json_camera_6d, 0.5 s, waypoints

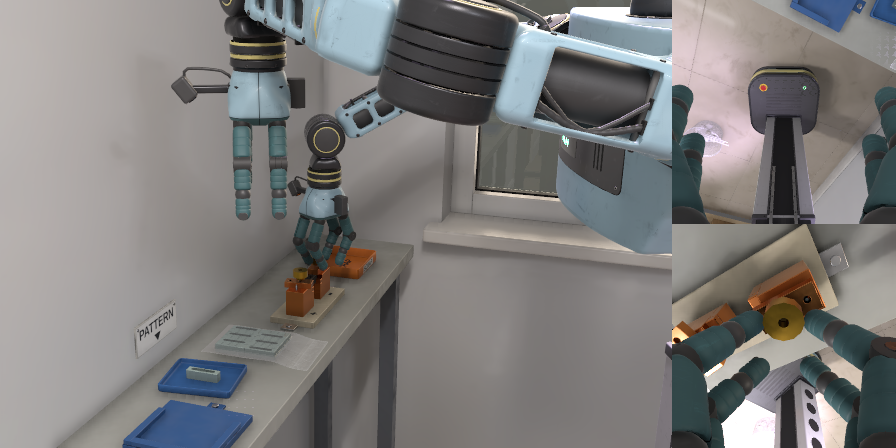R -21 60 1562, -1 95 31, 73 -20 65, 24, tips 18 -20 131, 19 20 131, -19 19 131, -19 -18 131. L -82 -37 967, 0 95 30, -8 -30 95, 112, tips 19 66 131, 19 -66 131, -19 -66 131, -19 66 131. Base. Camera 618, 1 -95 -30
{"right": {"position": [-0.021, 0.060, 1.562], "rotation": [-0.684, -0.229, 0.693, 0.729, -0.204, 0.653], "gripper": 0.024, "thumb": [0.018, -0.020, 0.131], "index": [0.019, 0.020, 0.131], "middle": [-0.019, 0.019, 0.131], "ring": [-0.019, -0.018, 0.131]}, "left": {"position": [-0.082, -0.037, 0.967], "rotation": [-0.997, 0.020, -0.077, -0.080, -0.301, 0.950], "gripper": 0.112, "thumb": [0.019, 0.066, 0.131], "index": [0.019, -0.066, 0.131], "middle": [-0.019, -0.066, 0.131], "ring": [-0.019, 0.066, 0.131]}, "base": [0.000, 0.000, 0.000]}

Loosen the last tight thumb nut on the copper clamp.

{"right": {"position": [-0.028, 0.061, 1.558], "rotation": [-0.351, -0.288, 0.891, 0.936, -0.103, 0.336], "gripper": 0.004, "thumb": [0.018, -0.003, 0.124], "index": [0.019, -0.004, 0.121], "middle": [-0.019, -0.005, 0.120], "ring": [-0.019, 0.005, 0.121]}, "left": {"position": [-0.082, -0.037, 0.967], "rotation": [-0.997, 0.021, -0.077, -0.080, -0.302, 0.950], "gripper": 0.112, "thumb": [0.019, 0.066, 0.131], "index": [0.019, -0.066, 0.131], "middle": [-0.019, -0.066, 0.131], "ring": [-0.019, 0.066, 0.131]}, "base": [0.000, 0.000, 0.000]}
